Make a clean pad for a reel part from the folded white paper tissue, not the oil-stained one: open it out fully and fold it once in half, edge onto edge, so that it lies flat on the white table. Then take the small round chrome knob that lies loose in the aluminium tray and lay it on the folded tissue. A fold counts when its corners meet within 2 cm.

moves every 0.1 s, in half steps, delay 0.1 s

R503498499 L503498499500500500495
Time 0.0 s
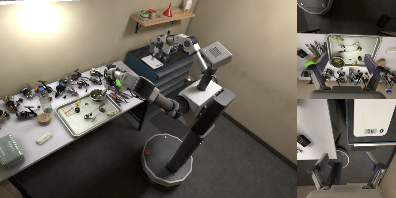C544 R563735637500600500570500572096e617651585 L476723468500600500430500428096e523641410

L487500490496508500500
L461506478489520502489
L441508468481530503500
L436510466480534503495
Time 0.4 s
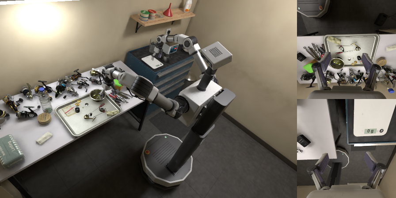C544 R563735637500600500570500572096e616651585 L471724465500600495424497435085e522642412

R504500501 L435510464480534503500
L435510464479534505494
L435508464479536505500
L435508464479536505495
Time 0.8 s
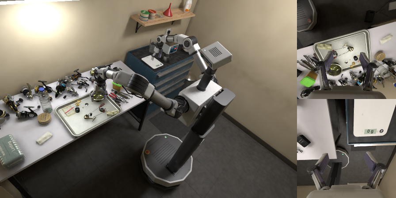C544 R563735637500600500570500572096e617652585 L457727458496598482411488455074e517644419

L435508464479534505500
L434508466479534505494
L434508466479534505500
L434508466481534505495
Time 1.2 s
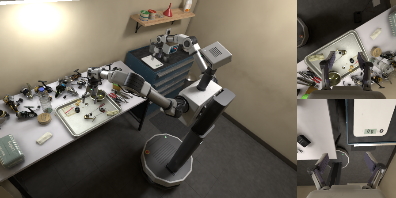C544 R563735637500600500570500572096e617651585 L444729451489595471404483480063e512648425

L433508463479534505500
L433508463479536505494
L432508465479536505500
L434508466481534505495
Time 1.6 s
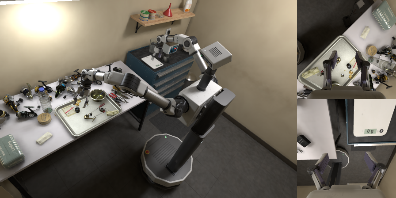C544 R563735637500600500570500572096e617651585 L430731444479590462402480505052e507653429

L434508466481534505500
L434508466479536505494
L433508467480536503500
L433506467480534503495
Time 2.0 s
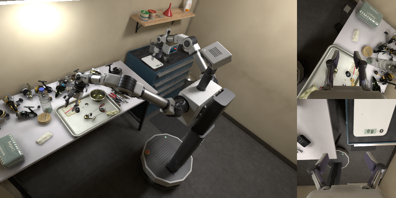C544 R563735637500600500570500572096e617651585 L414734436467584456408482534042e502662433

L433506467481534505500
L434506466481536505494
L434508466481536505500
L434508466480536507495
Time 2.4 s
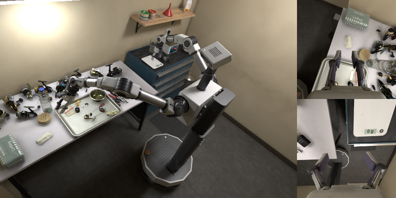C544 R563735637500600500570500572096e617651585 L402735431457578455417486554031e499668435

L433508467479536509500
L434506466477536508500
L452504475484528509500
L477500487
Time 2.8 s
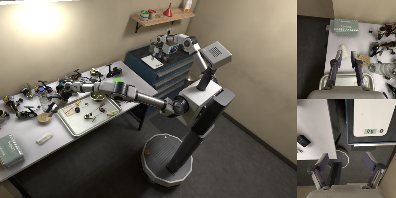C544 R563735637500600500570500572096e617651585 L389738424444570456432492573026e496678437

hold
L504494500499502502500
L506496500
hold
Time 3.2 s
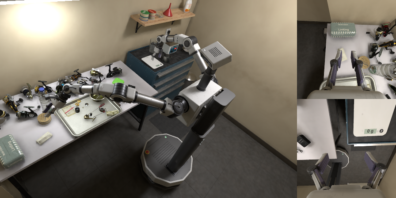C544 R564735637500600500570500572096e617651585 L387738423441568457436492576026e495680436

hold
hold
hold
L508496501
L511494500
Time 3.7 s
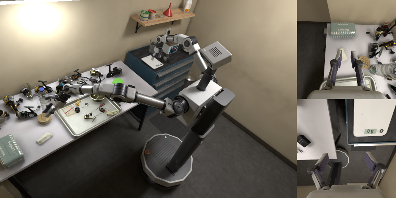C544 R563735637500600500570500572096e617651585 L387738423441568457436492576026e495680436

hold
hold
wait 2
R503498499 L506498500
L506500500
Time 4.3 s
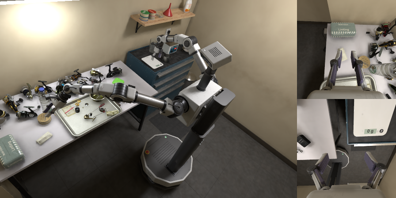C544 R563735637500600500570500572096e617651585 L387738423441568457436492576026e495679436

Re497514501 L506506500e496520509
Re498520499 L506514500e496528509
Re501524498 L506520500e497532507
Re501526498 L504522500e497534507
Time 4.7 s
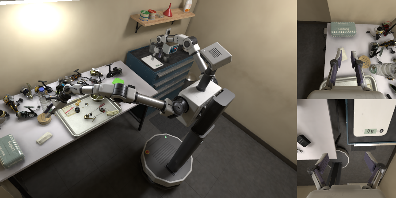C544 R563735637500600500570500572096e617653585 L387740423441568457436492576026e495681436

R504496500e501528498 L505526498e497540507
Re501534498 L507530498e497544507
Re501536498 L506534500e497546507
Re501540498 L506538500e497550507
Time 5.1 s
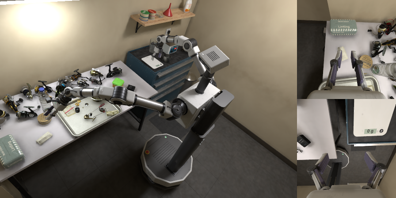C544 R563735637500600500570500572096e618656584 L387746423441568457436492576026e495687436

Re501542498 L504540500e497554507
Re501546498 L504544500e497556507
Re499546497 L504544500e497556507
R503498499e498546499 L506544500e497554507
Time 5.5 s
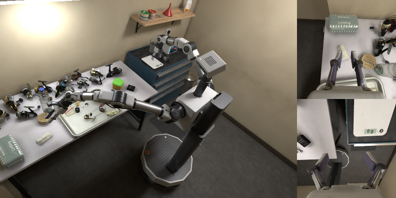C544 R564735637500600500570500572096e620665582 L387756423441568457436492576026e495698436

Re498546499 L506542500e497554507
Re497548501 L506542500e497554507
Re497550501 L504542500e497554507
Re497552503 L504540500e498552506
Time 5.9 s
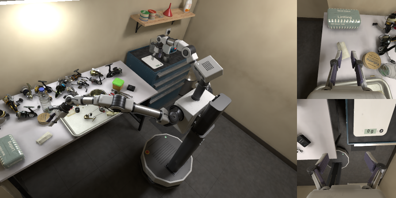C544 R563735637500600500570500572096e620670582 L387764423441568457436492576026e495705436

Re495548502 L504534500e498548506
Re494546504 L507530498e498544506
R504500500e494540504 L507526498e498538506
R504502500e494536504 L507524498e497536507
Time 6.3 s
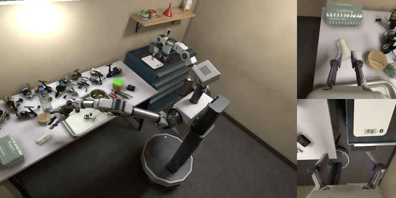C544 R563735637500600500570500572096e621680581 L387772423441568457436492576026e496715436

Re493530506 L504520500e497530507
L504514500e497524507
L504508500
hold
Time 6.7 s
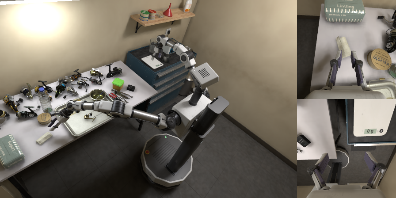C544 R563735637500600500570500572096e621683581 L387776423441568457436492576026e495718436

hold
hold
L503520493499498497503
L501542486498496495505
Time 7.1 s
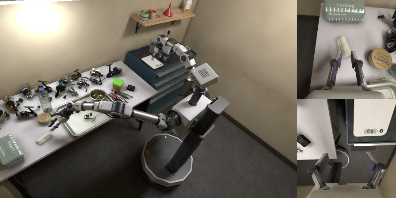C544 R564735637500600500570500572096e621683582 L387777423441568457436492576026e495718436

L500556485498496495500
L498552489499496497500
L500540494
L503528497
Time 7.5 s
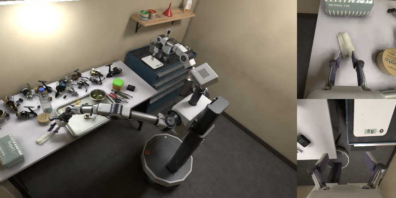C544 R563735637500600500570500572096e620683582 L386789420444570454433495574031e493730439

L504514500
hold
R503500499
L506496500500500500469
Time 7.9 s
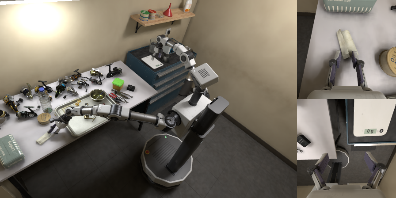C544 R564735637500600500570500572096e621683581 L386791420444569455433495574031e493732440

hold
hold
hold
hold
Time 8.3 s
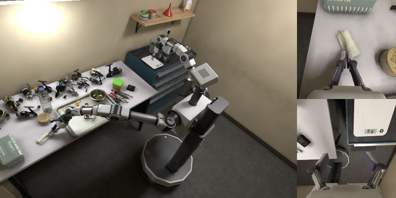C544 R563735637500600500570500572096e620683582 L386791420444569455433495574001e493732440

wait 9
L508468507509498504500
L509440516521494506500
L509420521527492508500
L507420520528492511500
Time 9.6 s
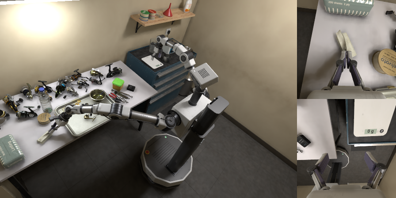C544 R563735637500600500570500572096e620683582 L386784422443572459432486572001e493726438

L501420520529490514500
L497422518533490515500
L495422517533490515500
L495422517535492516500
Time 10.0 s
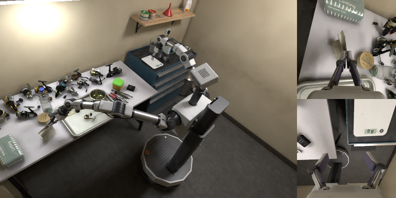C544 R563735637500600500570500572096e620683582 L385769426439574471429466562001e496716434

L493424519534490518500
L493428519534490518500
L490432520532490517500
L489434522533492515500
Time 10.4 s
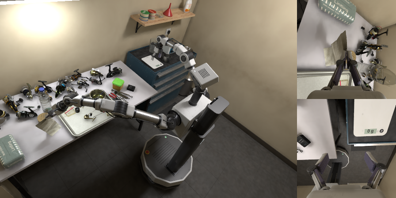C544 R563735637500600500570500572096e620683582 L383754430432572484431445547001e499710431

L489436522533492515500
L492442520530492516500
L497462514519494512500
hold
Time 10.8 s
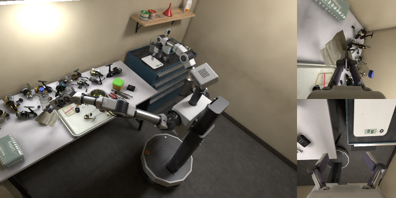C544 R563735637500600500570500572096e620683582 L380743434426567494435430529001e499707430

hold
hold
hold
hold
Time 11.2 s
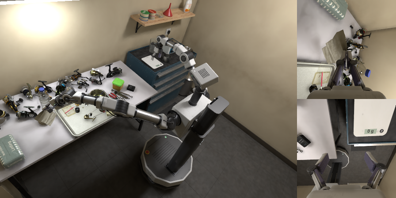C544 R563735637500600500570500572096e620683582 L380742434425566495435429528001e500707430

hold
hold
hold
hold
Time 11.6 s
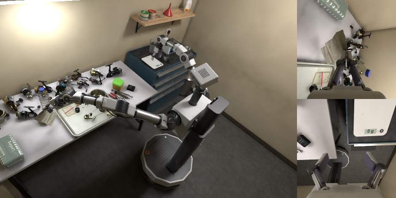C544 R563735637500600500570500572096e620683582 L380742434425566495435429528001e500707430

hold
hold
hold
hold
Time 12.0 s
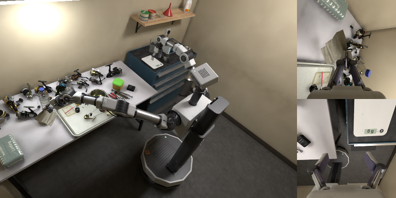C544 R563735637500600500570500572096e620683582 L380742434425566495435429528001e500707430

hold
hold
hold
hold
hold
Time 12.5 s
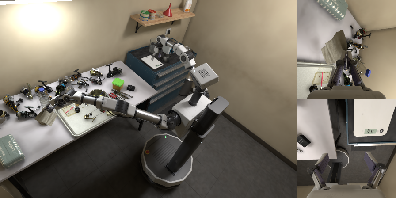C544 R563735637500600500570500572096e620683582 L380742434425566495435429528001e500707430

hold
hold
hold
hold
hold
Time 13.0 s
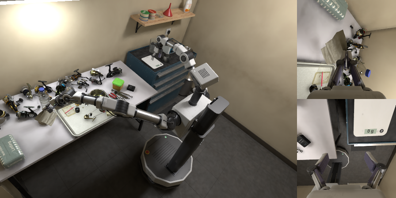C544 R563735637500600500570500572096e620683582 L380742434425566495435429528001e500707430

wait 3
L487502495506494511500
L468508488510488523500
L455514482511486532500
L465518480506488528500
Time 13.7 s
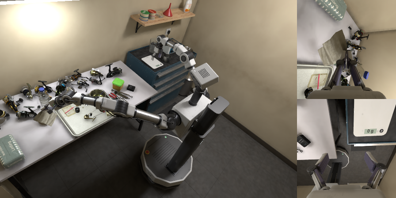C544 R564735637500600500570500572096e620683582 L377743433421562494439424523001e499709431

L525524469499496497500
L593530459492504465500
L639540451485512445500
L652558448479518438500
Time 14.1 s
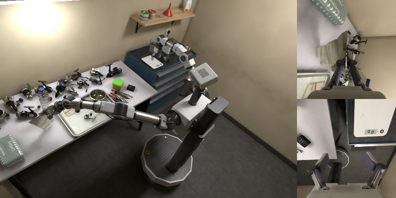C544 R563735637500600500570500572096e620683582 L379749427421561491439424521001e501707423

L634576454474522440500
L612586460470522445500
L587586470472520457500
L567584477475520466500
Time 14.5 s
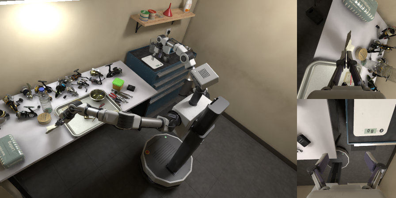C544 R564735637500600500570500571096e620683582 L404762418447584488420456541001e509704404

R504498500 L550578483482518476500
L535570488489516485500
L526562493495514491500
L519552495497512497500
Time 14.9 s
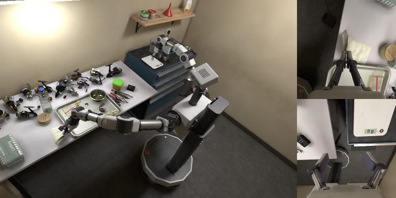C544 R563735637500600500570500572096e620683582 L414778415461590482420476555001e508710400

L512534496500508500500
L507512498500504500500
hold
hold
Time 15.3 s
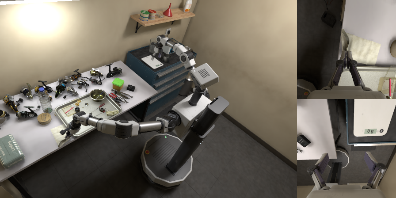C544 R563735637500600500570500572096e620683582 L416786414461590484423478560001e509714396

hold
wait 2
L503498499
hold
L503496499
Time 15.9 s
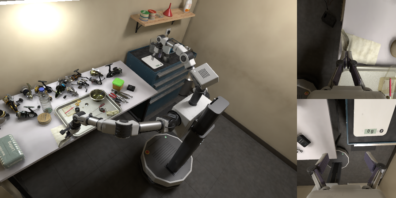C544 R563735637500600500570500572096e620683582 L416786414461591483423478561001e508714397

hold
hold
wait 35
L518502488497504497500
L531508476496508494500
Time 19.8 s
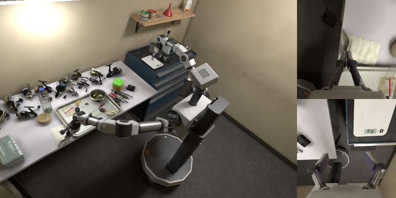C544 R563735637500600500570500572096e620683582 L416786414461591483424478561001e508714397

L538516470495510491500
L533522470495508491500
L527526474494506493500
L521526478493506495500
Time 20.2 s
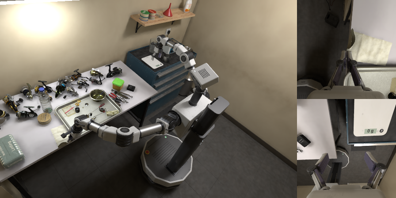C544 R563735637500600500570500572096e620683582 L422790408465592482426484566001e512721388

L515516484
L509506493
hold
hold
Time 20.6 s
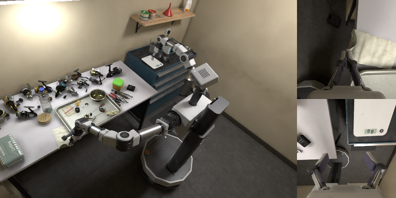C544 R563735637500600500570500572096e620684582 L424793406466592481428487568001e513726385

hold
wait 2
L506496496
hold
hold
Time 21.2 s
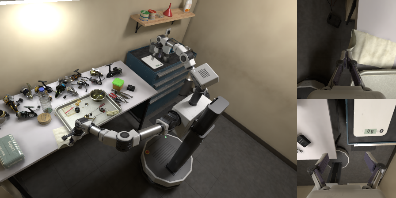C544 R563735637500600500570500572096e620683582 L424793406466592481428487568001e513727384

hold
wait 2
L508496497501500498523
L511496494500500496500
hold
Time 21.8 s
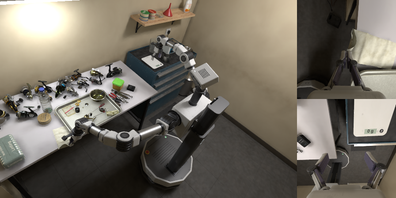C544 R563735637500600500570500572096e620683582 L424793406467592481427488568015e513727384

L506492496
L505470498501500498500
L503444497499500497500
L491436501496504500500
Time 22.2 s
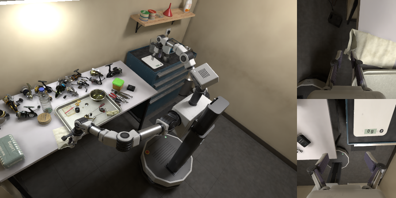C544 R563735637500600500570500572096e620683582 L424792405468593481427489568024e513726384

L474444505490510503500
L457466511485518505500
L443484514481524505500
L438502515481524505500
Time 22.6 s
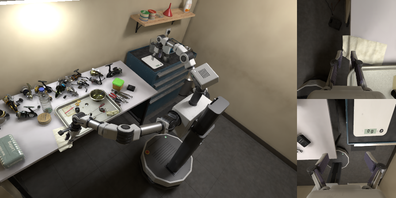C544 R564735637500600500570500572096e620683582 L418781406465591477433494574024e509713397

L443510514483522506500
L464508510490514505500
hold
hold
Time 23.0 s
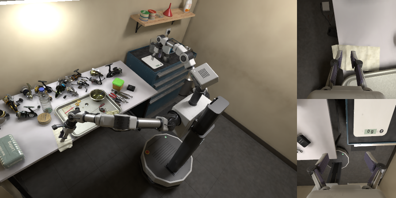C544 R563735637500600500570500572096e620683582 L408783409461588472443500582024e504712408

hold
L504498500499500502500
L503498499
hold
